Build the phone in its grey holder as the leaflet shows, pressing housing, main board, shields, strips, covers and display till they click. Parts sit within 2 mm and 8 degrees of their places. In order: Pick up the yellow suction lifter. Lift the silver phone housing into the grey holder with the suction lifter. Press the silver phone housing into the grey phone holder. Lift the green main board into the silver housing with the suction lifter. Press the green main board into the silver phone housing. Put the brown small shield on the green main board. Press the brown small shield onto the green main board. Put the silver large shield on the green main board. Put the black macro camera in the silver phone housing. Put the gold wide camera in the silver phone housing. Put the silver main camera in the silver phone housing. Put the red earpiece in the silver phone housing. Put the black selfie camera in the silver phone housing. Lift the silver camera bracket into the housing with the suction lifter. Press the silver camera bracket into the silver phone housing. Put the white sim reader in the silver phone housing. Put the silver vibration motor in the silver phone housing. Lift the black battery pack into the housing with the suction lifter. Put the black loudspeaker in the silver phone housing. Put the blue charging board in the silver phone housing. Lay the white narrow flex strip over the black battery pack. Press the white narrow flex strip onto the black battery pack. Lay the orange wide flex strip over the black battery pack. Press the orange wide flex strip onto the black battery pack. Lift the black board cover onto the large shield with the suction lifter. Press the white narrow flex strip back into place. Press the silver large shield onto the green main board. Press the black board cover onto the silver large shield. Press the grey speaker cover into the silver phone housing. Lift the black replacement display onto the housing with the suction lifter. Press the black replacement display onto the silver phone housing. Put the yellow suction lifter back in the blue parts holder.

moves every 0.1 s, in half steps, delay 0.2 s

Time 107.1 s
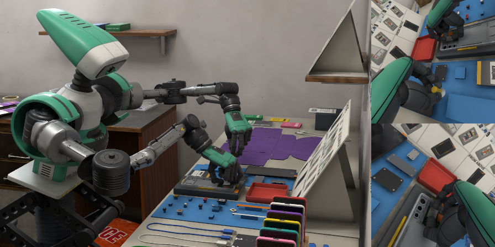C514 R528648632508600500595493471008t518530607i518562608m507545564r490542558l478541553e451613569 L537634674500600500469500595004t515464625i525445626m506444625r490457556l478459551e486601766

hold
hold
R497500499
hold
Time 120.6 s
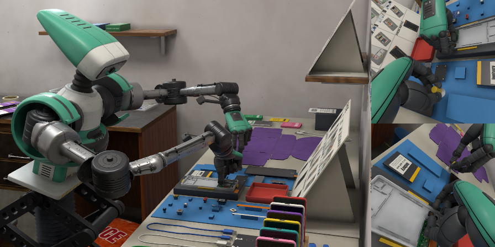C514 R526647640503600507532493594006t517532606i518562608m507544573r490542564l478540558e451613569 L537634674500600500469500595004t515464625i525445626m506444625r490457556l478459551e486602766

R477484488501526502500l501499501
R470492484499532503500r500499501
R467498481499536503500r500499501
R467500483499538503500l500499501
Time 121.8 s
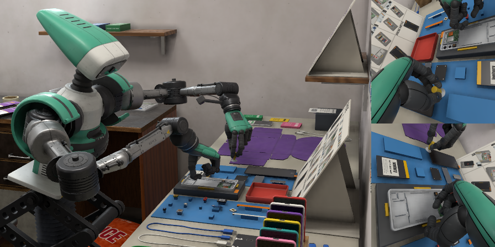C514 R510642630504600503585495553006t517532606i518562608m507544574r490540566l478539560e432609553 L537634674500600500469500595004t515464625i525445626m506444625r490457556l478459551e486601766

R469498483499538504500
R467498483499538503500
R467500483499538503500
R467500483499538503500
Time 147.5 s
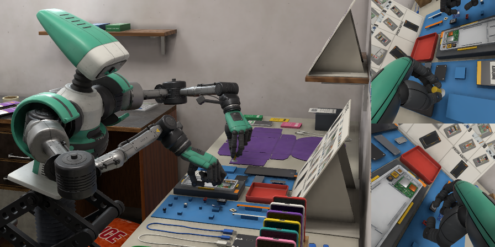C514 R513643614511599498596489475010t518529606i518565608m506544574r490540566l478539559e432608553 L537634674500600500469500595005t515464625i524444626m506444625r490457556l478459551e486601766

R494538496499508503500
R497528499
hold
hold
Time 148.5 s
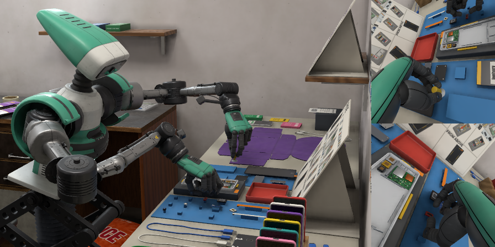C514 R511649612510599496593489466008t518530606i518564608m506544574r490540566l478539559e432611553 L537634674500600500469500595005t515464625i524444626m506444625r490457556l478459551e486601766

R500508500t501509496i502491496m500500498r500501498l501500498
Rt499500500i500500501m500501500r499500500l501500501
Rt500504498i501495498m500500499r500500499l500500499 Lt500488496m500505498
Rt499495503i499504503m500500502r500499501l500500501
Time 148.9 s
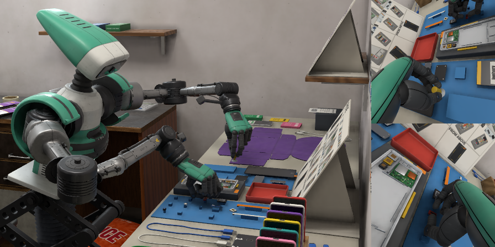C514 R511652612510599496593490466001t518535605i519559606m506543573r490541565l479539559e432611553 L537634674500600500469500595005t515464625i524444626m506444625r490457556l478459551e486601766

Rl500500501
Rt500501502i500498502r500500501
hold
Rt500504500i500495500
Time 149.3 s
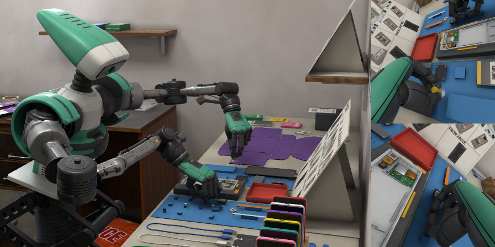C514 R511652612510599496593489466002t517534606i519559608m506543574r490540566l479539559e432611553 L537634674500600500469500595005t515464625i524444626m506444625r490457556l478459551e486601766

Rt500504500i500495500
Rt500501499i500498499m500500499
Rt501503497i501496497m500500497r500500497l500500497
Rl501500497
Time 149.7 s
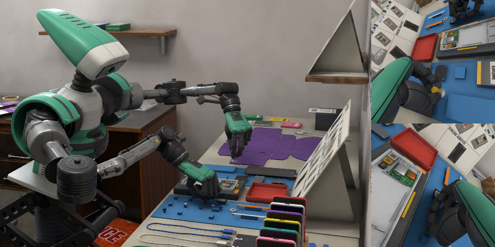C514 R511652612510599496593489466000t517537607i519556609m506543574r490540566l479539560e432611553 L537634674500600500469500595005t515464625i524445626m506444625r490457556l478459551e486601766

Rt501505498i501495498m500500497r500500497
Rt500505498m500500497r500500497l501501498
hold
Rm500500497r500500497l500500498
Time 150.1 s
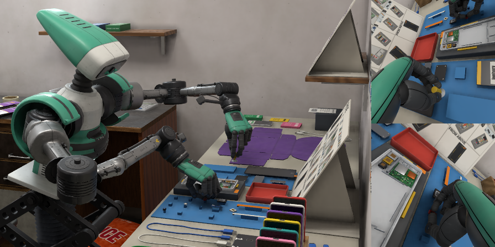C514 R511652612510599496593489466000t518536606i519555608m506544571r490540563l479539557e432611553 L537634674500600500469500595005t515464625i524445626m506444625r490457556l478459551e486601766

R500492500m500500497r500500497l500500498
R500476500
R503462503m500500497r500501498l500501498
R511454509
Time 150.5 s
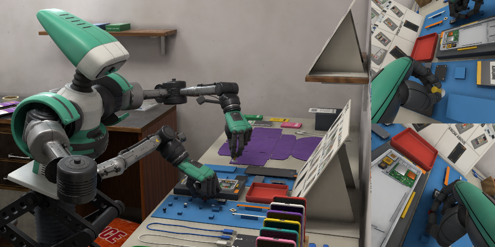C514 R511651612510599496593490466000t517537606i519555609m506544568r490540560l479540555e432611553 L537634674500600500469500595005t515464625i524445626m506444625r490457556l478459551e486601766

R531462519
R558478538500498500500m500501499r500501499
R575494550e568492550
R578500553499498498500
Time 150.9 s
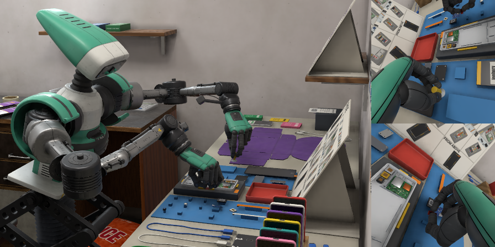C514 R516642615510599496593490466000t517537606i519555609m506544565r490541558l478541553e440608558 L537634674500600500469500595005t515464625i524445626m506444625r490457556l478459551e486601766

R561508541499498498500
R535524524
R513526508
R503514501
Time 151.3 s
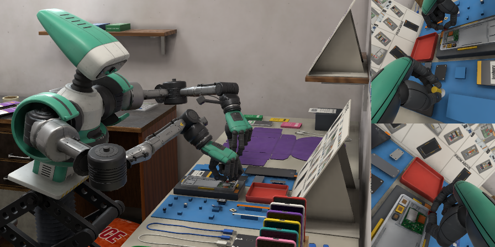C514 R531644625509599496594490467000t517537606i519555609m506545564r490542558l479541553e451608568 L537634674500600500469500595005t515464625i524445626m506444625r490457556l478459551e486601766

hold
R500500500
hold
R500502500
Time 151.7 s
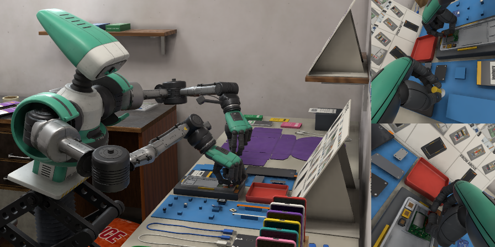C514 R532647626510599496594489468000t517537606i519555609m506545564r490542558l479541553e451609568 L537634674500600500469500595005t515464625i524445626m506444625r490457556l478459551e486601766

R500506500
R500506500
hold
hold
R497502499
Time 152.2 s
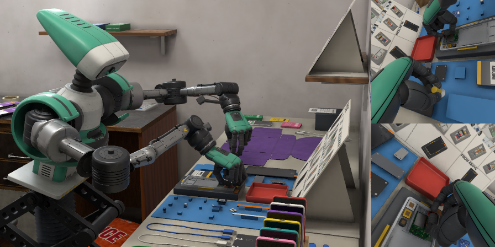C514 R532647626510599496594489468000t517537607i519555609m506545564r490542558l479541553e450610568 L537634674500600500469500595005t515464625i524445626m506444625r490457556l478459551e486601766

hold
Lt502488496
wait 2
Rt500502499i500498498
Rt500501500i500499500
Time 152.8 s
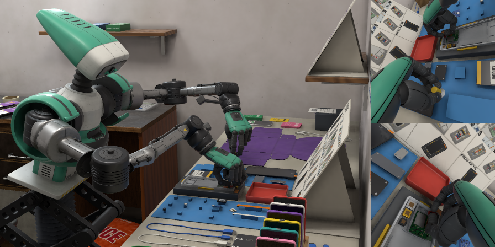C514 R532647626510599496594489468000t517537606i519555609m506545564r490542558l479541553e450610568 L537634674500600500469500595005t515464625i524444626m506444625r490457556l478459551e486601766

Rt500499500i500501500
Rt500498500i500502501
Rt500497500i500503501
Rt500496500i500504501
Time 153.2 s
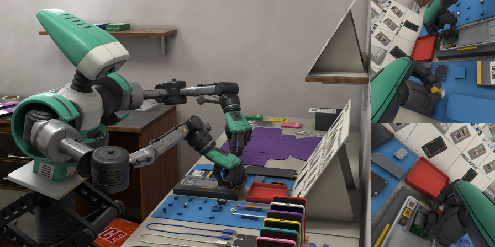C514 R531648626510599496594489468000t517536607i519555608m506545564r490542558l479541553e450610568 L537634674500600500469500595005t515464625i524444626m506444625r490457556l478459551e486601766

R500500500t500498500i499505501
Ri499506501
hold
hold
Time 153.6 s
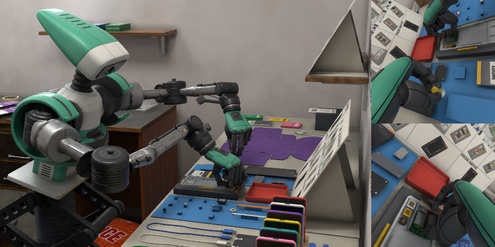C514 R531648626510599496594489468004t517533607i519558608m506545564r490542558l479541553e450610568 L537634674500600500469500595005t515464625i524444626m506444625r490457556l478459551e486601766

Ri500502500m500499503r500500502l500500502
Ri500500499m500499505r500500503l500500503
R498490501i500499499m500499505
R498478501m500500505r500500503
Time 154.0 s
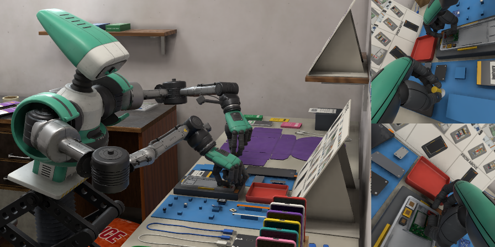C514 R531648625510599496594489468005t517533607i518562609m506544565r490542558l478541553e450610568 L537634674500600500469500595005t515464625i524444626m506444625r490457556l478459551e486601766

R495470497500494500500m500500504r499500503l500500502
R485472492500486500500m500500504
R474480485501476502500r500500502
R466490479499468503500r500500502l500500501
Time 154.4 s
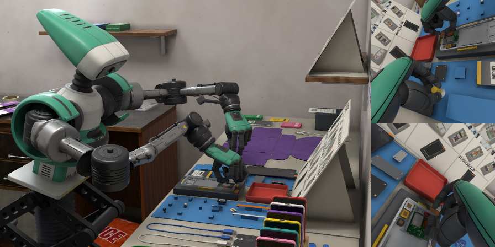C514 R531643625510599496595489470005t517533607i518562608m506543572r490541563l478541556e449608566 L537634674500600500469500595005t515464625i524444626m506444625r490457556l478459551e486601766

R461498477499464503500e447492454
R459500475499464503500
R459498475501464502500m500500501r500499501l500499501
R461500477501462502500
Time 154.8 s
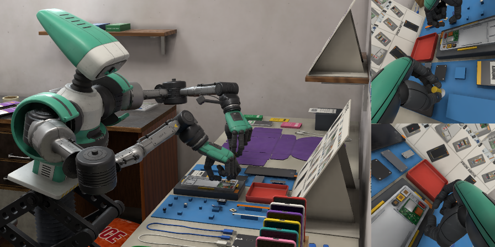C514 R523641621509600498599491494004t517533607i518562608m506543574r490541565l478541558e438607556 L537634674500600500469500595005t515464625i524444626m506444625r490457556l478459551e486601766

R461500477499462503500l501499501
R460500475499464504500
R460500475499464504500r500500501
R461500477499464503500l500499501
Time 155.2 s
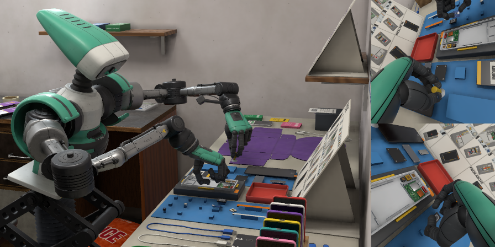C514 R516641616509600499598492518004t517533607i518562608m506543574r490541565l478540559e429606551 L537634674500600500469500595005t515464625i524444626m506444625r490457556l478459551e486601766

R461500477499464503500
R461500477499462504500
R461498477499462504500
R461500477499464503500
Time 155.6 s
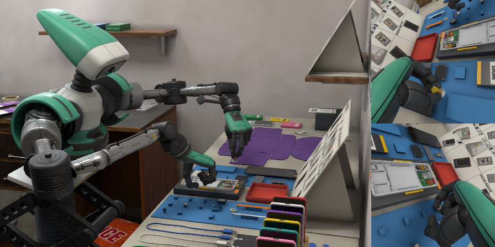C514 R506642610506600500588495547004t517533607i518562608m506543574r490540566l478539560e416604545 L537634674500600500469500595005t515464625i524444626m506444625r490457556l478459551e486601766

R460500475499464503500
R460498475499462503500
R461500477499462504500e473488494
R461502477499464504500
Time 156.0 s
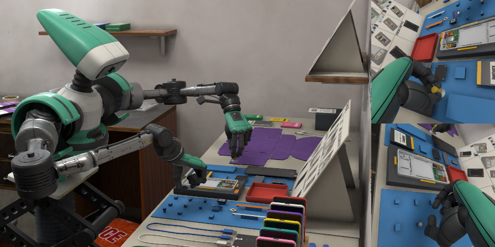C514 R499642606505600500574497567004t517533607i518562608m506543574r490540566l478539560e409603544 L537634674500600500469500595005t515464625i524444626m506444625r490457556l478459551e486601766

R461500477499464503500
R461500477499462503500
R463502476499462504500
R464512478499466504500
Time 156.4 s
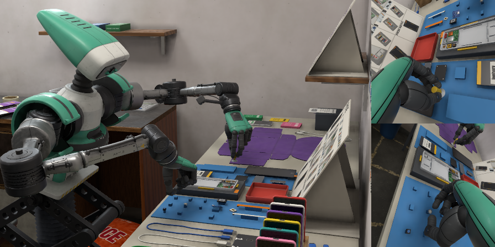C514 R489642600503600500550498587004t517533607i518562608m506543574r490540566l478539560e403602542 L537634674500600500469500595005t515464625i524444626m506444625r490457556l478459551e486601766

R472524484499474503500
R487538492
R495536497
R500520500
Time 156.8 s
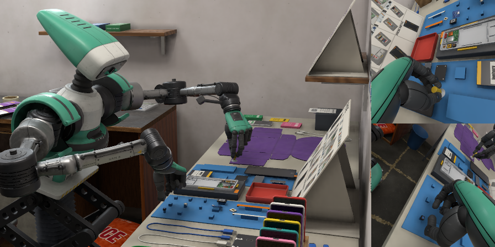C514 R483644596501600500531500595004t517533607i518562608m506543574r490540566l478539560e401602542 L537634674500600500469500595005t515464625i524444626m506444625r490457556l478459551e486601766

R500504500
R498500501500498500500
hold
hold
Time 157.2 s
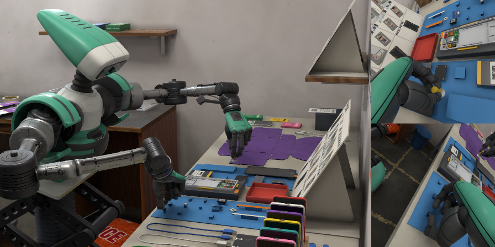C514 R482649596500600500529500596004t517533607i518562608m506543574r490540566l478539560e400603542 L537634674500600500469500595005t515464625i524444626m506444625r490457556l478459551e486601766

R502504499
R502510499
R500512500
R500508500
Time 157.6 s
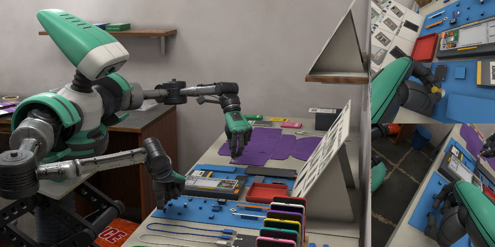C514 R482650595500600500529500596004t517533607i518562608m506543574r490540566l478539560e400603542 L537634674500600500469500595005t515464625i524444626m506444625r490457556l478459551e486601766

R500504500
hold
hold
hold
